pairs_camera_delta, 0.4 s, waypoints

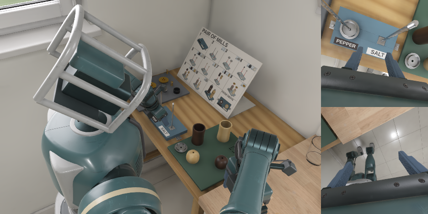R 193 235 728, -2 75 66, 32 63 -71, 110. L 6 53 1303, 33 52 79, 59 54 -60, 54. Base. Camera 977, 2 -75 -66

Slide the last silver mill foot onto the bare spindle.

R: position x=+0 y=+0 z=+0 | L: position x=+78 y=+77 z=-69 rotation rx=-0.2 ry=+2.5 rz=+2.2 | base forward=+0 left=+0 turn_left=+0.0
